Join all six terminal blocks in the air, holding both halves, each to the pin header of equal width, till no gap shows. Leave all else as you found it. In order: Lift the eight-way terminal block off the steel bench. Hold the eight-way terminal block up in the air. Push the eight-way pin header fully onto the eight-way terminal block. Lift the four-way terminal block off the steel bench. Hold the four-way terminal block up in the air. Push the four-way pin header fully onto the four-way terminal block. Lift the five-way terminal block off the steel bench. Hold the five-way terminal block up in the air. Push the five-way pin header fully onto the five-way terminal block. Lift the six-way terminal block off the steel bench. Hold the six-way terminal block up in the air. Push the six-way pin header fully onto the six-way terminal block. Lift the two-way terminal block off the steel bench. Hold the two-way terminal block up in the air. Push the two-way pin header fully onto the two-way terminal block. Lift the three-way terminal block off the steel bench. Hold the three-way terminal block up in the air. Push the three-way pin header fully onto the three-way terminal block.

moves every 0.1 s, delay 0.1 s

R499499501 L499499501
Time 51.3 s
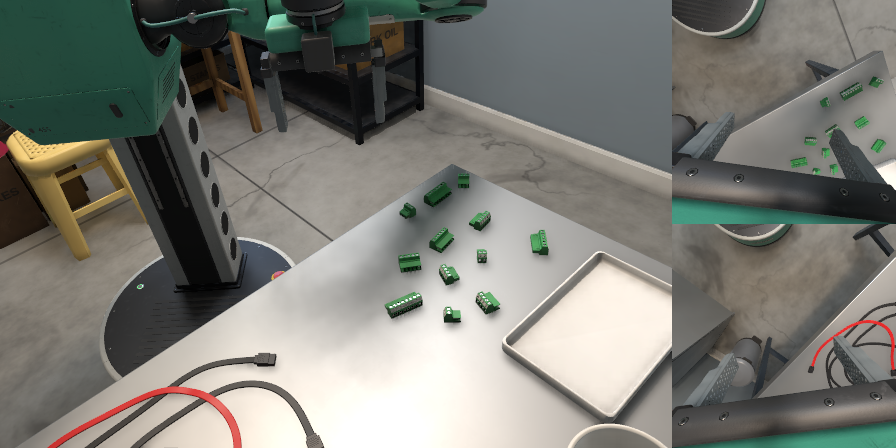C540 R393563343500600499600500498110e308524378 L489579392500600499600500498110e537563461

R499496501 L499496501
R499490501e502492500 L499489501e500489500
R499481501e502484500 L499481502e500482500
R498475502e502480500 L499476502e500475501
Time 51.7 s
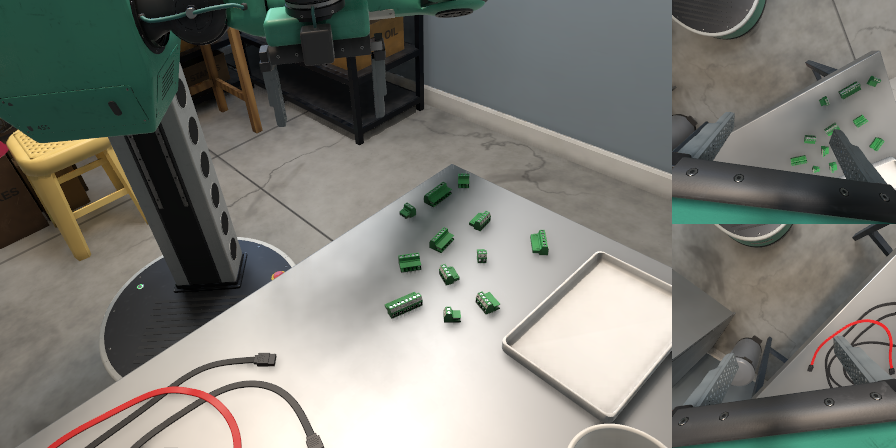C540 R393559343499600500600501498110e308520378 L489574392500600499600500498110e537558461

R498478502e502481500 L499478502e500477501
R499481501e502482499 L499480501e500479500
R499482501e502482499 L499482501e500481500
R499486501e501484498 L499486501e500486499
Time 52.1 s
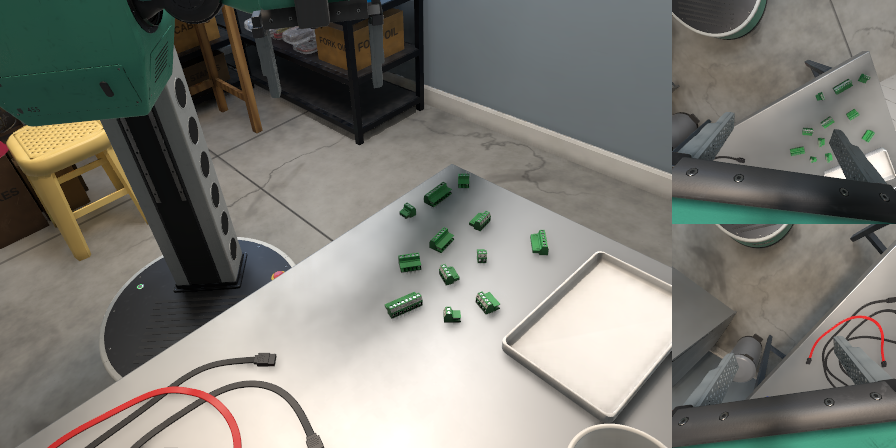C540 R393550343499600500600501498110e308511378 L489565392500600499600500498110e538549462

R499493501 L499493501
hold
R499500501
hold
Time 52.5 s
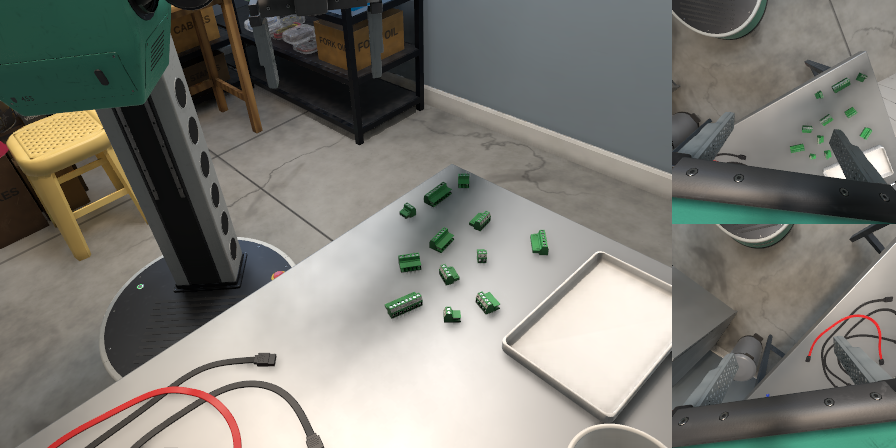C540 R393549343499600500600501498110e308509378 L489564392500600500600500498110e537548461

L499498502
R500499502500501499460 L499500501500500500460
R506502502500507496460 L501504496500498500460
R514507501502514493460 L504510489500496500460
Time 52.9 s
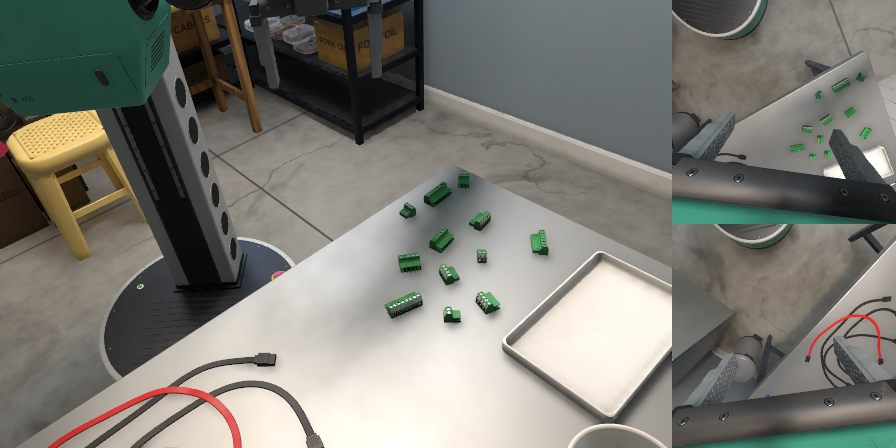C540 R395549343502600500600498493110e308509378 L490565391500600500600500500087e537547461

R526514502505525487500 L507520479500493500468
R537518502508535482500 L511529469500490500500
R542520502511539480460 L513534464500489499500
R544520503515540479460 L514536462499488499500e492454484
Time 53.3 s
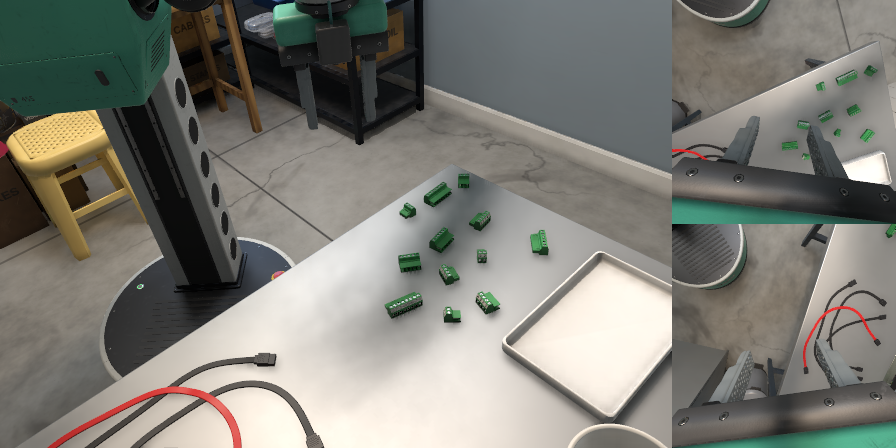C540 R412558344531595506577479440043e309518375 L496579376500600501599500516055e536533460

R544520504519540480476 L513536462499488500500
R544520503522538480500 L513537462499488500500
R544519503525536480500 L513535463499488500500
R543518503528534481500e507534495 L511532467498489500500
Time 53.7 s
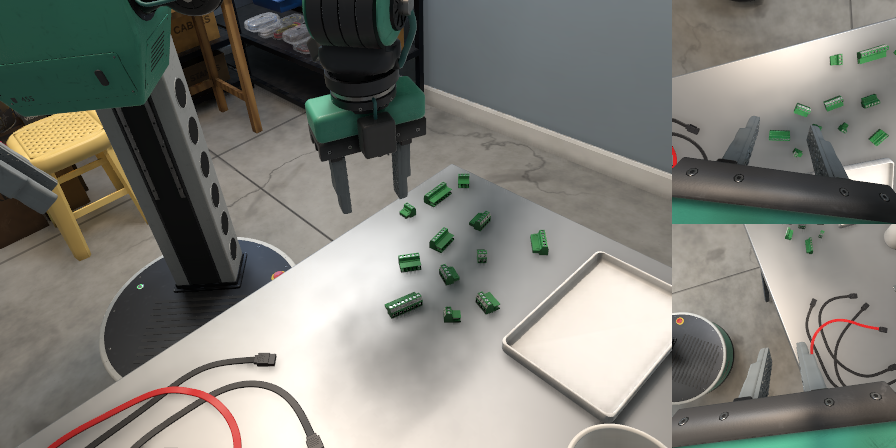C540 R430566345557581511532490406029e311531372 L501594361500600501595500531055e531518447

R543518503531532482500e511536496 L509527474498492500500
R543518503534530482500e514539497 L506522482499494500500
R543517503536527482500 L503515490
R542517502538524482500 L500509496499499500500
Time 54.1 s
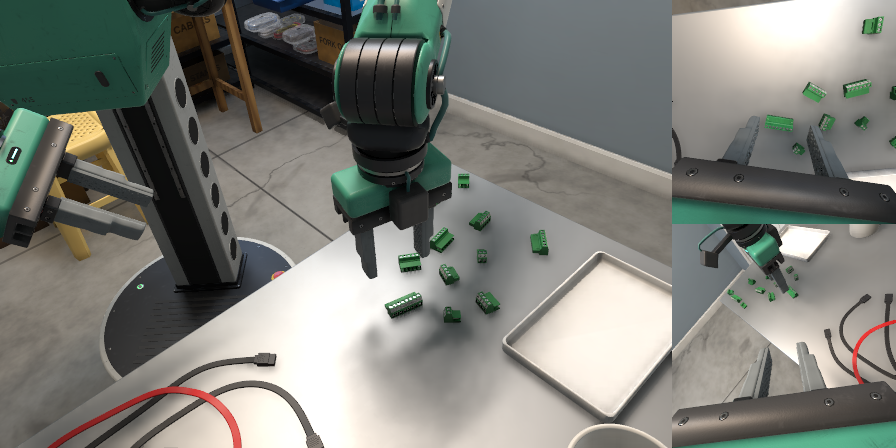C540 R449575346581557515490538408029e317547371 L505605352500600501592500540055e528517437

R542517502540520482500 L499503500
R541516502542517483500
R539516502542513484500
R536515502540510485500
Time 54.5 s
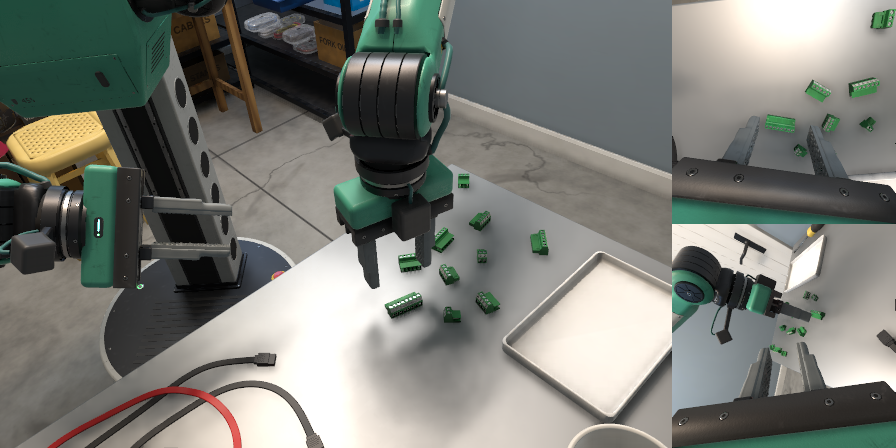C540 R469584347596521518488591461029e330571375 L505606352500600500592500540055e528517436

R531513501535507487500
R524510501527504489500
R515506502518502492500
R508502502511501495500
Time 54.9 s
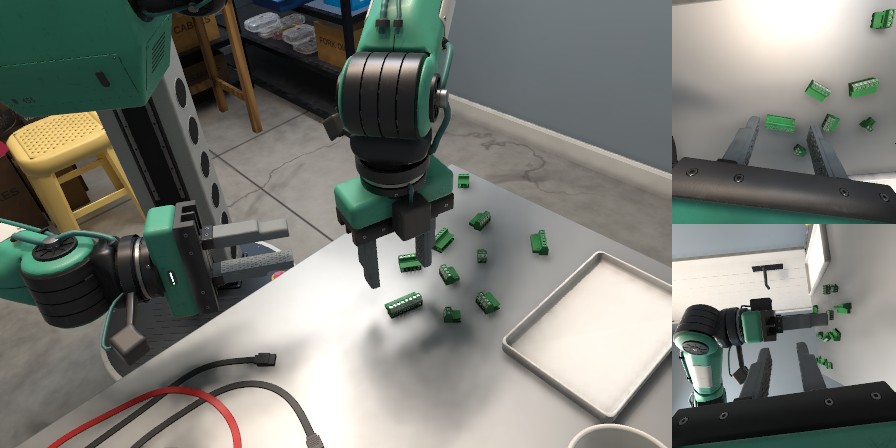C540 R479588348598502518499600497029e343586384 L505606352500600500592500540055e528517436

R503500501
hold
R499499501500500500500
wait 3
R498498502 L499498501
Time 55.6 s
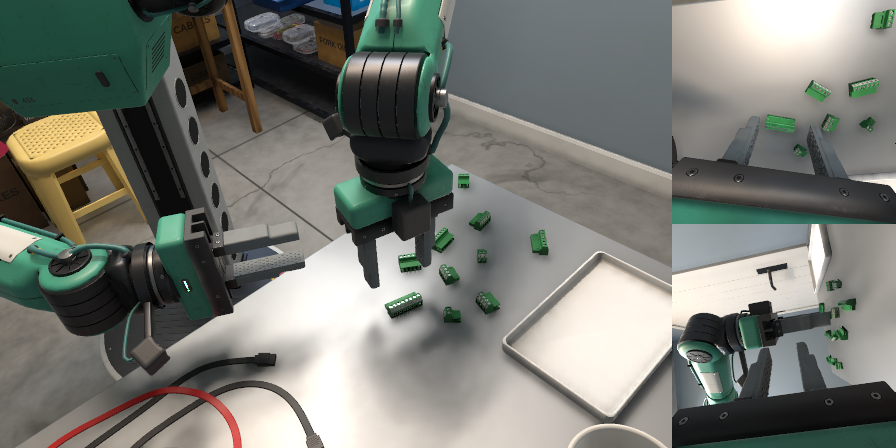C540 R480589348598500518500600500029e345588385 L505606352500600500592500540055e528517436

R498497502 L498497502
hold
R498498502
hold
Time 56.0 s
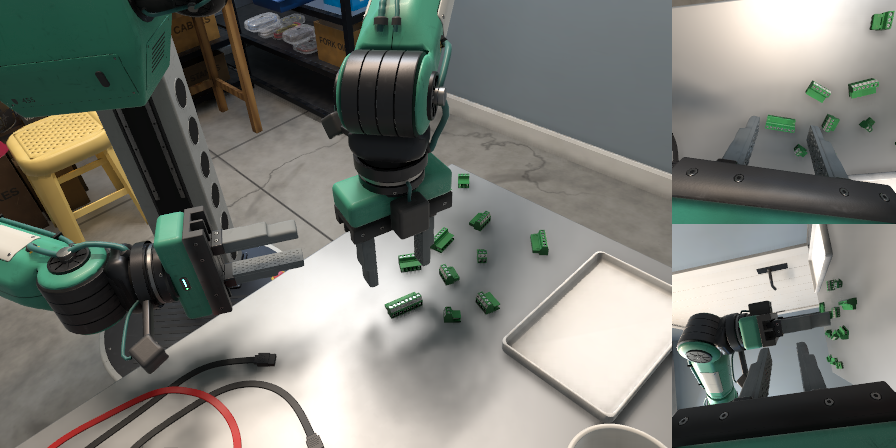C540 R479588348598500518500600500029e344587385 L505605352500600500592500540055e528517436

hold
L499506500
L499514499
L499520499
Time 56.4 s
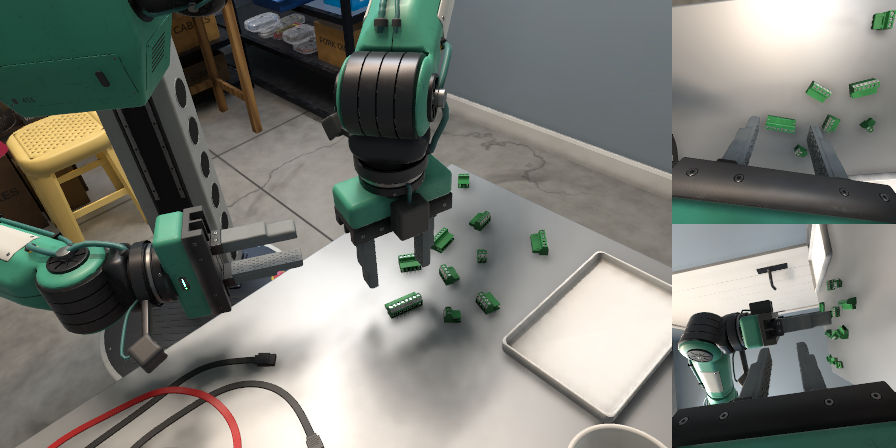C540 R479588348598500518500600500029e344588385 L505608352500600500592500540055e527517435

L499521499
L499516500
L499509501
L499504501
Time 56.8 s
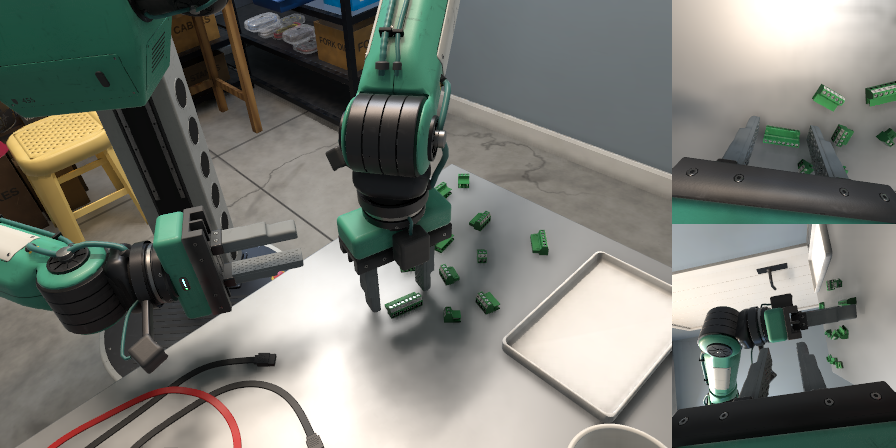C540 R479588348598500518500600500029e344588385 L505616351500600500592500540055e526519431

hold
hold
hold
L499498502500500500460
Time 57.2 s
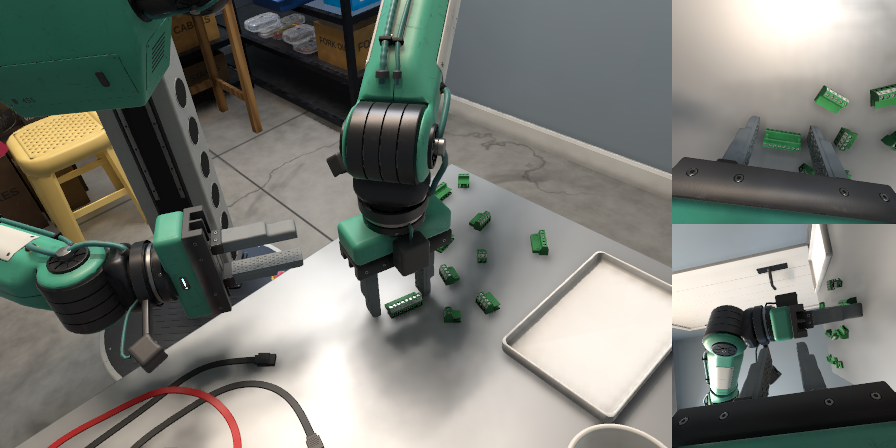C540 R479588348598500518500600500029e344588385 L505617351500600500592500540055e526519431

L499498502500500500460
L499499501500500500460
L499499501500500499490
L499494501500500499490
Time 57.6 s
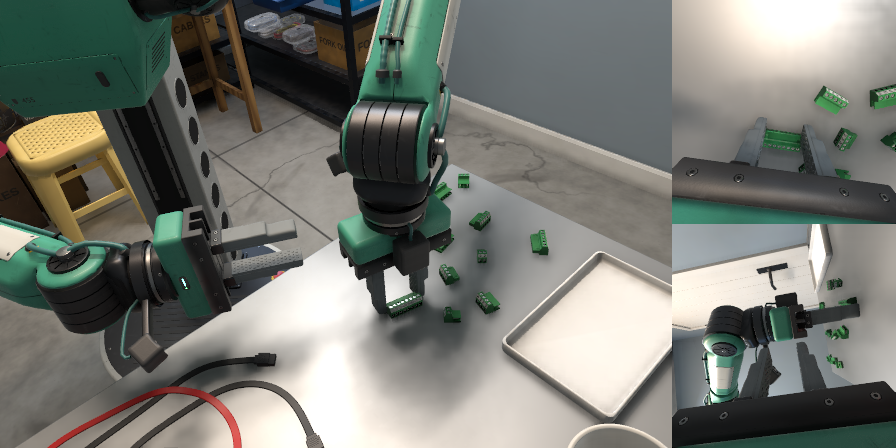C540 R479588348598500518500600500029e344588385 L505617351500600500592500540040e526519431

R499499501 L499487501500500500490
L498477501500508500500
L496468501500523500500
L495467500500535500500
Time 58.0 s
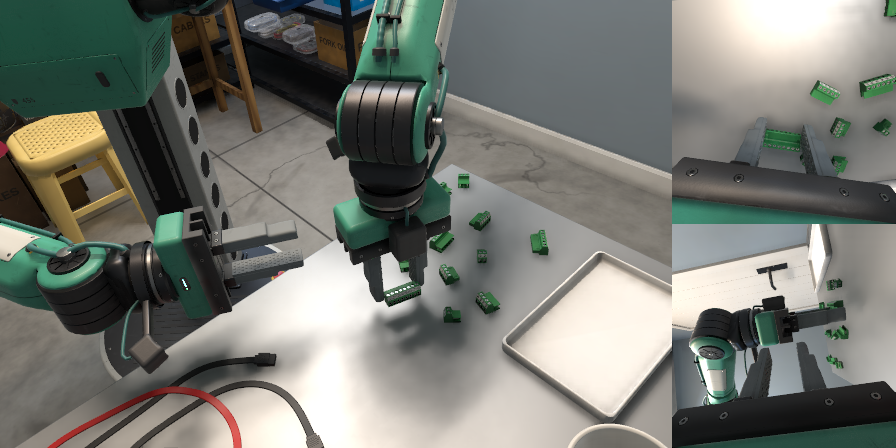C540 R479588348598500518500600500029e344588385 L504608351500600500597500524040e527517434

L494474500500541501500
L492481500500544501500
L492484500500545500500
L492484500500545500500
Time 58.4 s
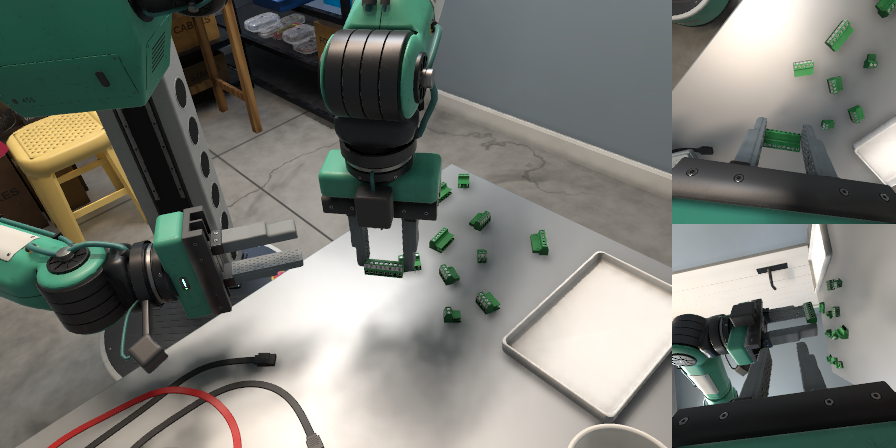C540 R479588348598500518500600500029e344588385 L501599350500600500591500459040e527517436

L491485500500545500500
L490486500500545500500
L489487500500543500500
L487489500500537500500
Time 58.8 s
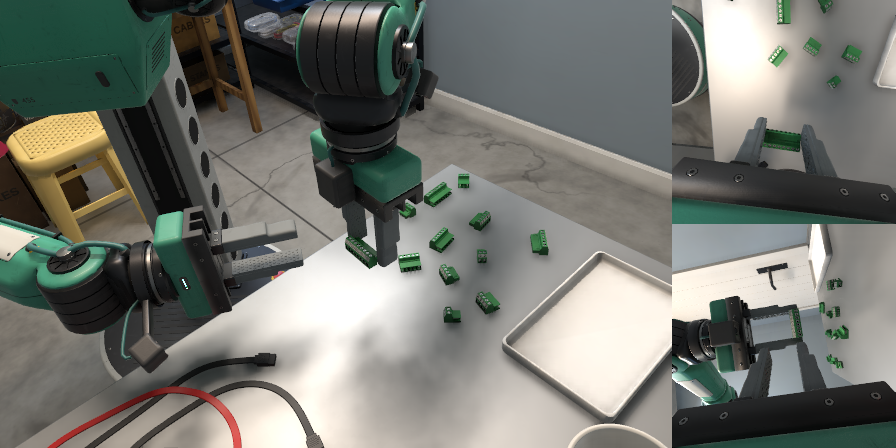C540 R479588348598500518500600500029e344588385 L497593350500600500545500411040e527516436

L484491500500530500500
L484493499500520500500
L486496500500509501500
L490498500
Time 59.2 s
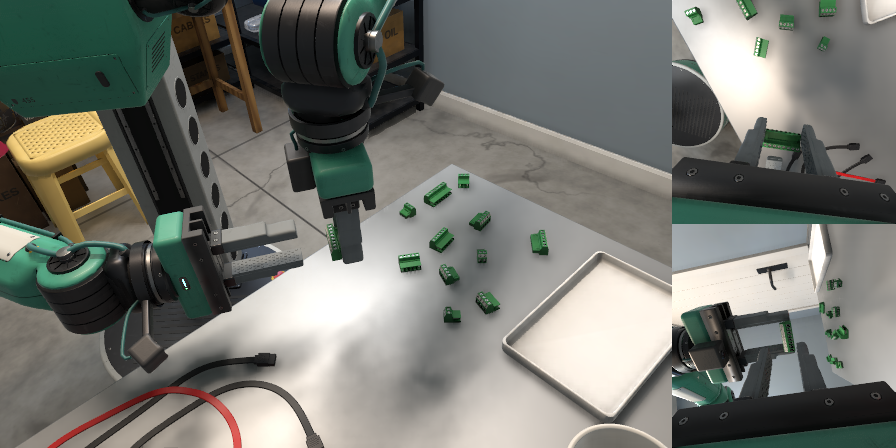C540 R479588348598500518500600500029e344588385 L491590349500600500515500401040e525514433

L495499501
L498499501499500500500
hold
hold
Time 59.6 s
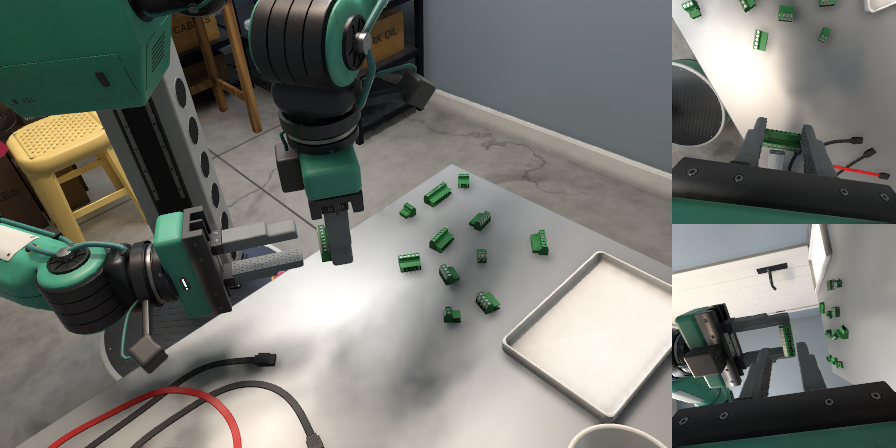C540 R479588348598500518500600500029e344588385 L490590349499600500514500401040e525514433

R500500501
R502502500
R507501501
R510500502
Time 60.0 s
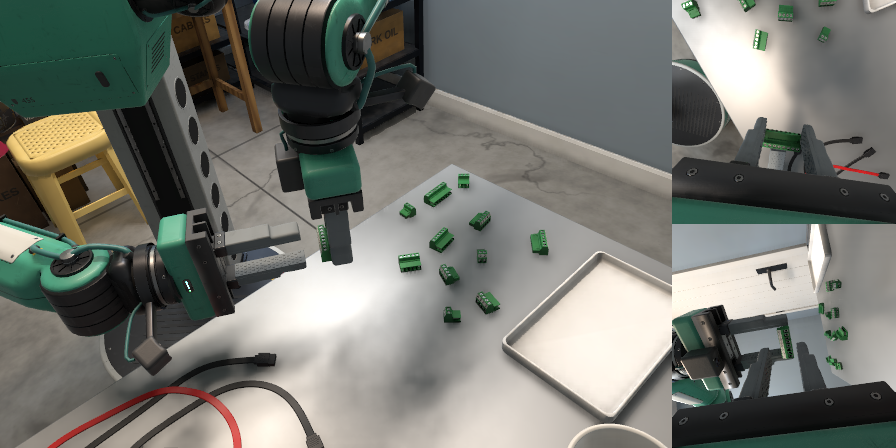C540 R482589348598500518500600500029e346587386 L490590349499600500514500401040e525514433

R510499502
R507499502
R504499502
R503498501
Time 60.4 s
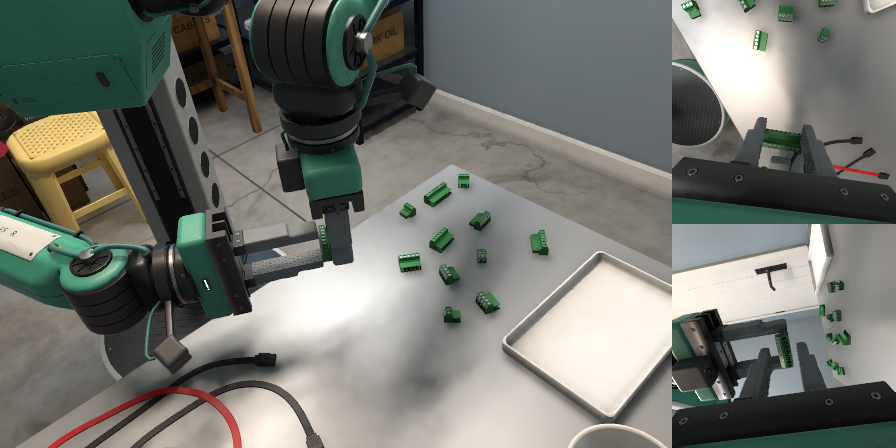C540 R485589348598500518500600500029e351587387 L490590349499600500514500401040e525514433

hold
hold
hold
R498499502500500500471
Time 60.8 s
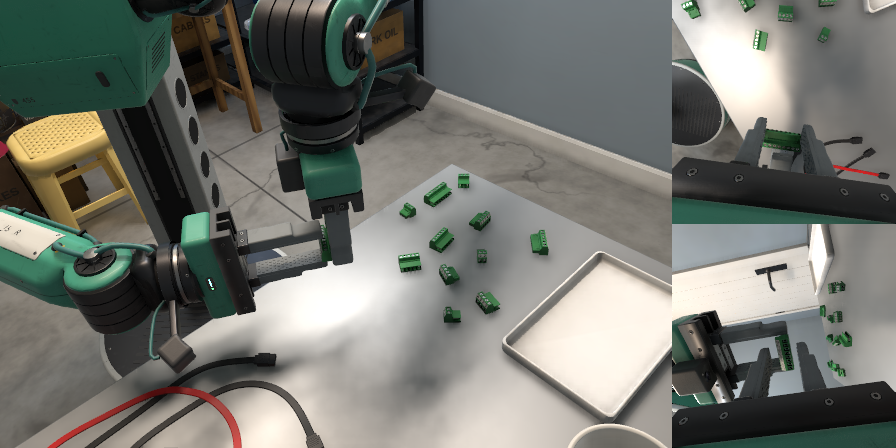C540 R486589348598500518500600500029e352586387 L490590349499600500514500401040e525514433

hold
hold
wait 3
R499498501 L499499501500500499513
hold
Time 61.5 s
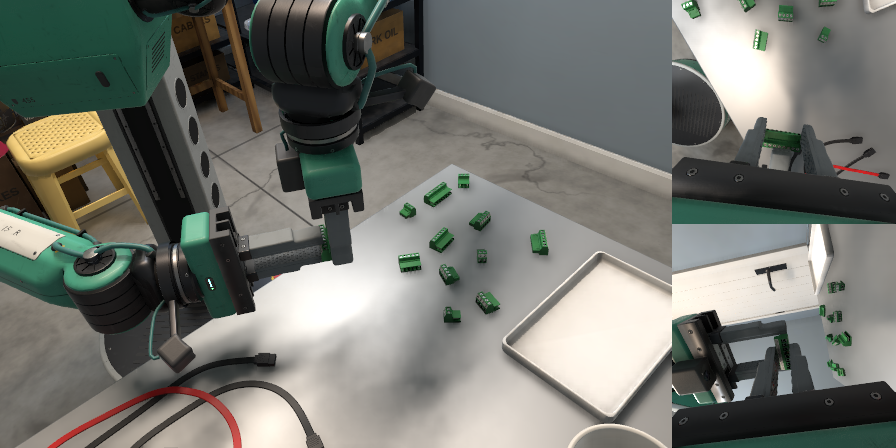C540 R485589348598500518500600500014e351586387 L490590349499600500514500401040e525514433

hold
hold
R496499501 L504499504500498500500
R491499501 L512499507500495501500
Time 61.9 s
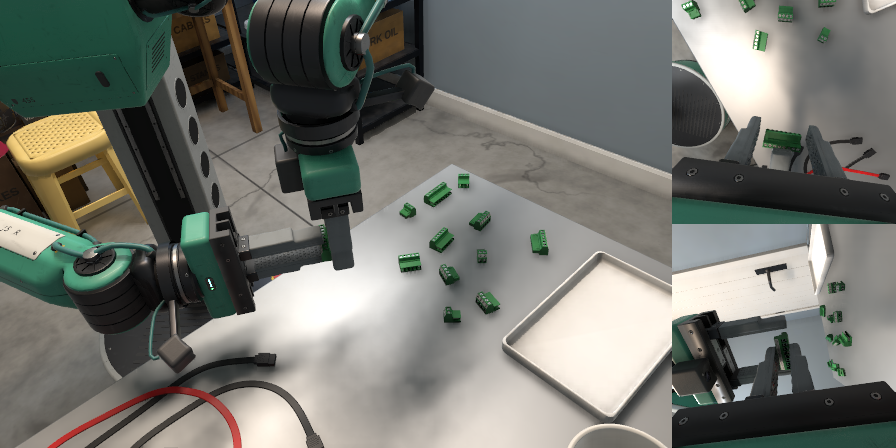C540 R485589348598500518500600500014e351586387 L490591349500600500515500401053e525514433

R489499501 L519502515500484500500
R490498501 L524506527500468500500e518523529
R493498501 L525509536500458500500e522534538
L524510540500453499500e520543540
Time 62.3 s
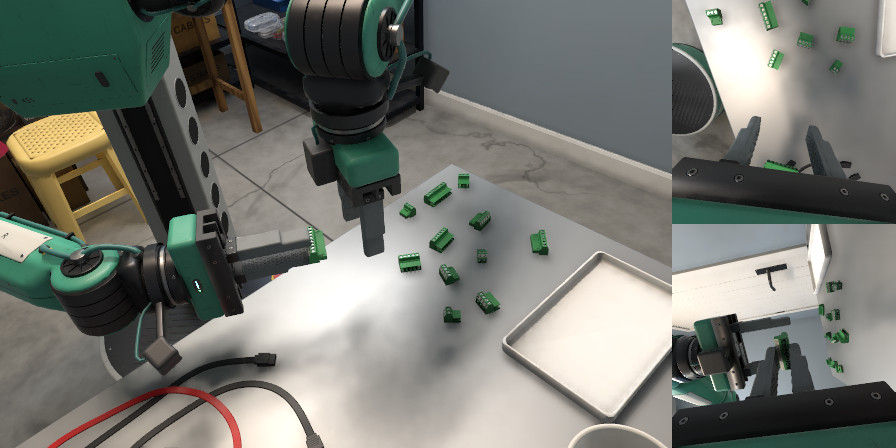C540 R481589348598500518500600500014e347587386 L501593360499600499556500417053e533525447

L522510540501452499500e517556542
L521511540501452500500e511577541
L520511540501451500500e502587538
L520511540501451499500e493578535
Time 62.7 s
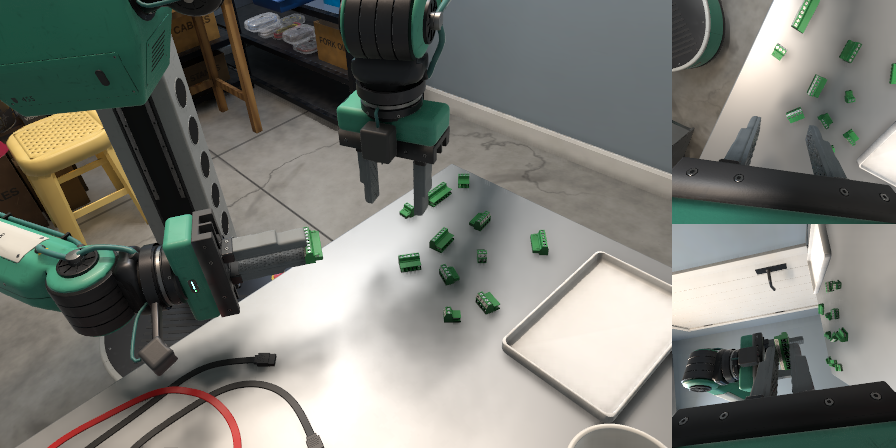C540 R481589348598500518500600500014e347587386 L510599377499600499597501477053e537558466

L521512540502452499500e489560535
L520512539501453499500e491530537
R498499501500501500500 L518512536501457499500e495506538
L515510530501465499500e497496533
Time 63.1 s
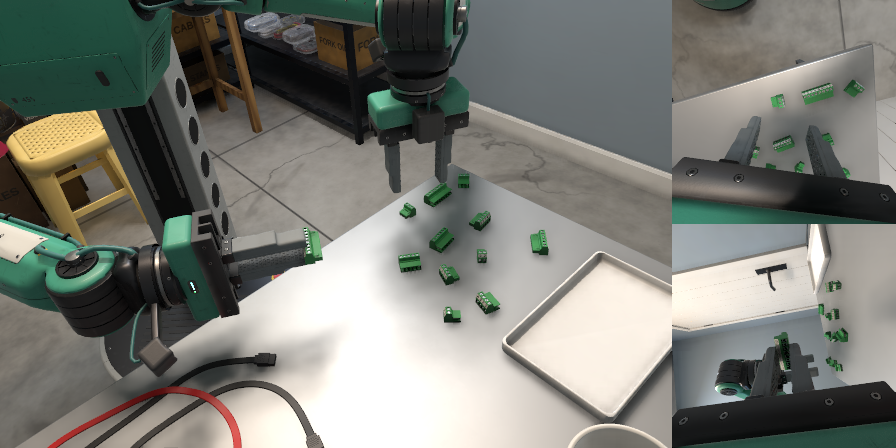C540 R481589348599500517500600500014e346587386 L518605394499600499589501546053e532576483

R499499501 L510509521501475499500e497498523
L506509512501486499500
L503507506501494500500
hold
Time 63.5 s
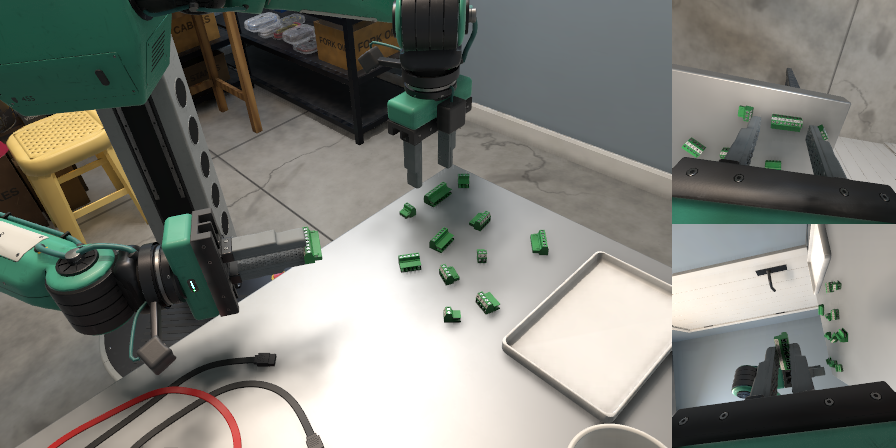C540 R481589348599500517500600500014e346587386 L522609400500600500574500567053e531577490

hold
hold
L499503502
L499509502
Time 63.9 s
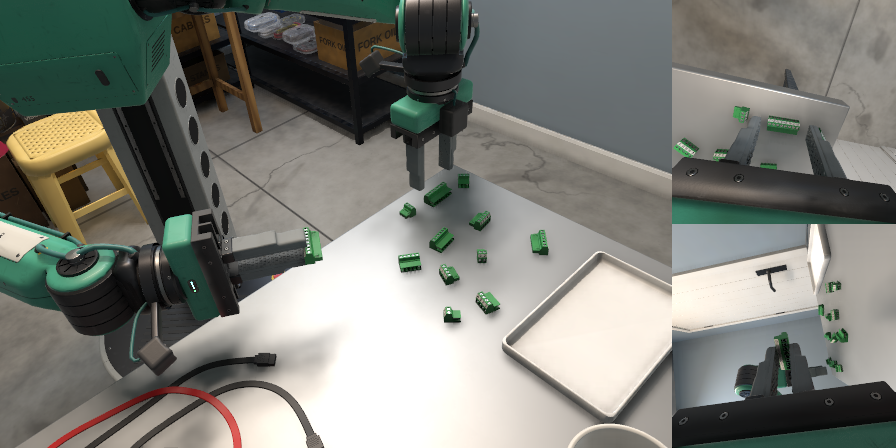C540 R481589348599500517500600500014e346587386 L522610400500600500574500567053e530577490

R499499502 L499513501
L499514501499499499500
L500511501
L499506501500500500500
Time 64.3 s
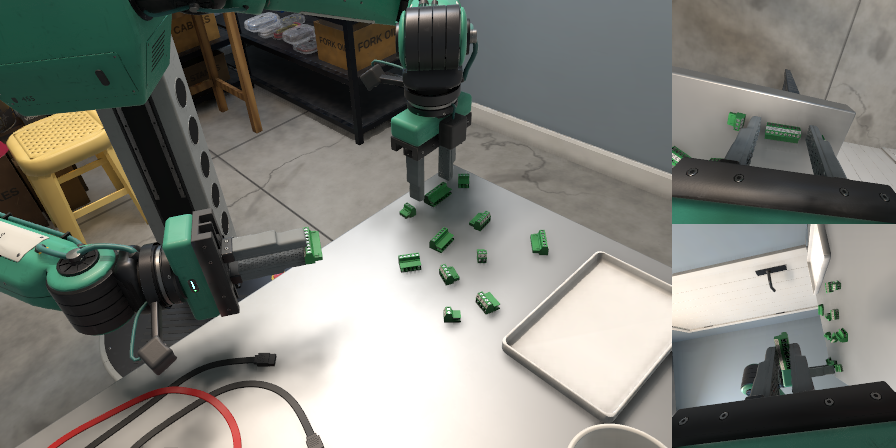C540 R481589348599500517500600500014e346587386 L521616401500600500573500568053e530578492

L499502501
hold
hold
L499498501500500500460
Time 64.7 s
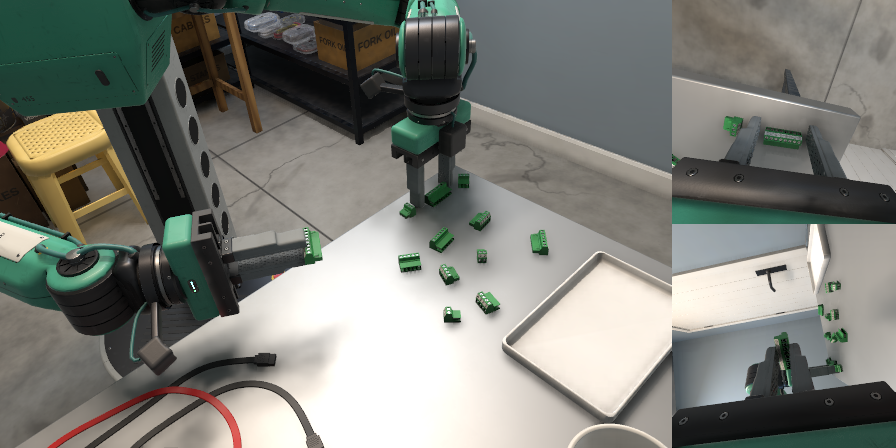C540 R481589348599500517500600500014e346587386 L522617400500600500574500568053e530578492

L499498501500500500460
L499499501499500500460
L499499501499500500490
L499497501500500500490
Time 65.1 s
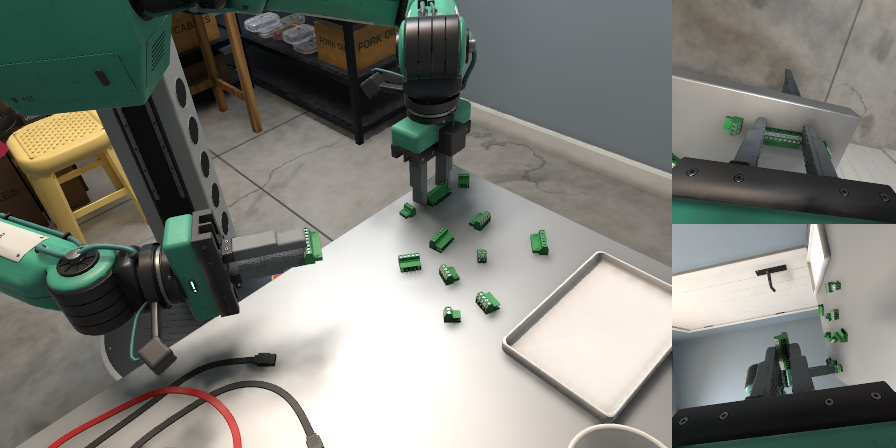C540 R481589348599500517500600500014e346587386 L521617400500600500574500568040e529579492

L499491501500501500490
L498482498500503500500
L493474489500515500500
L488469478501529500500
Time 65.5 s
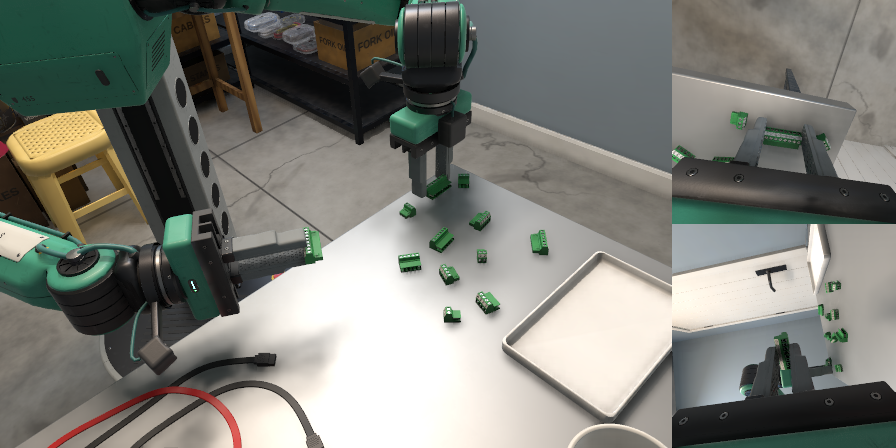C540 R481589348599500517500600500014e346587386 L520610398500600500580500560040e531576488

L485473470500538500500e514463464
L483479467500543500500e512459463
L483484467500544500500e509459464
L482485466499545501500
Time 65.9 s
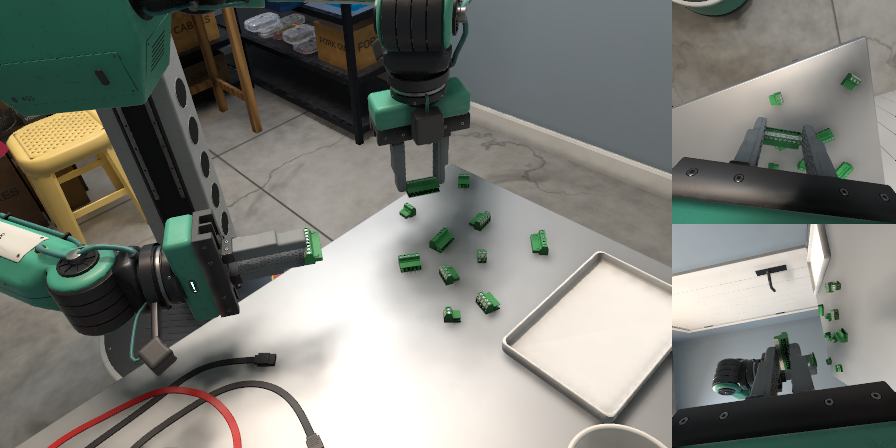C540 R481589348599500517500600500014e346587386 L514600383500600501600500500040e537559472

L482486465499545501500
L482487465499545500500
L481488466499545500500
L480488466499545501500
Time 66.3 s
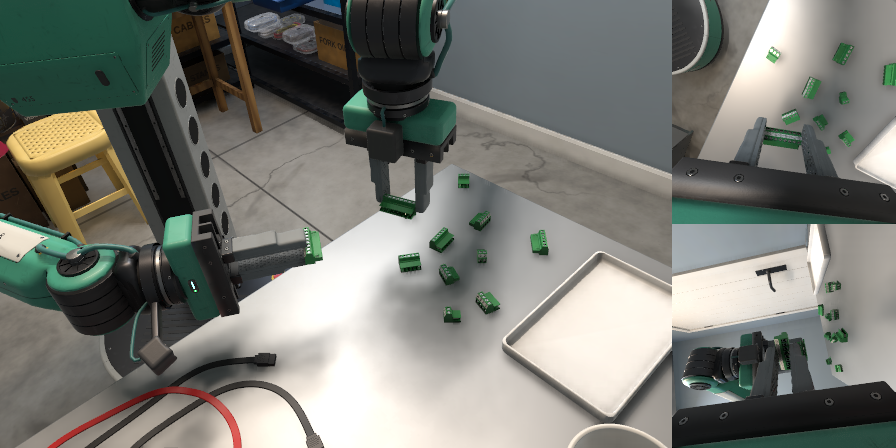C540 R481589348599500517500600500014e346587386 L507595367500600500576500436040e537539455

L480488467500543501500e488468461
L480490469500540500500e486474462
L478492474499533500500
L478493481499525501500
